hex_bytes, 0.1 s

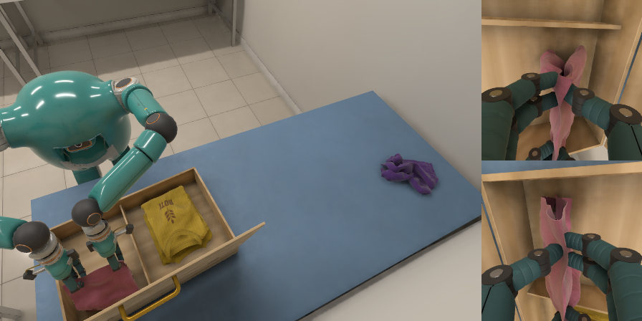R -425 899 173, 17 95 -25, -49 30 82, 0, tips 0 -7 142, 12 8 145, -12 10 145. L -329 897 228, 10 95 -29, 48 -30 -82, 0, tips 0 6 142, 12 -10 145, -12 -8 144. Base. Camera 1030, 4 82 57, 100 -5 0

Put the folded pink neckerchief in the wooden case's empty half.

80182180A800800800FFF8008008008008008008008008007FE7DF809800800800FFF800800800800800800800800800800800800
